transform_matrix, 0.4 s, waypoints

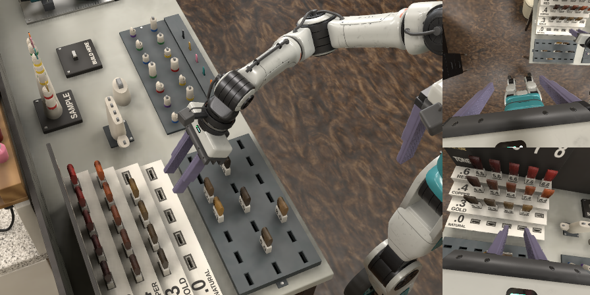R 545 -433 901, 50 -10 -86, -18 -98 0, 43. L 372 12 1298, 0 0 -100, 0 -100 0, 128. Camera 869 206 1991, -33 -48 -81, -83 56 1
right matrix: 0.849 -0.180 0.497 0.545 -0.153 -0.984 -0.095 -0.433 0.506 0.005 -0.863 0.901; gripper: 0.043
left matrix: 1.000 0.000 -0.001 0.372 0.000 -1.000 0.000 0.012 -0.001 0.000 -1.000 1.298; gripper: 0.128

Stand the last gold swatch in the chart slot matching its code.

right matrix: 0.852 -0.180 0.492 0.486 -0.155 -0.984 -0.092 -0.352 0.501 0.002 -0.866 0.887
left matrix: 1.000 0.000 0.000 0.372 0.000 -1.000 0.000 0.012 0.000 0.000 -1.000 1.297
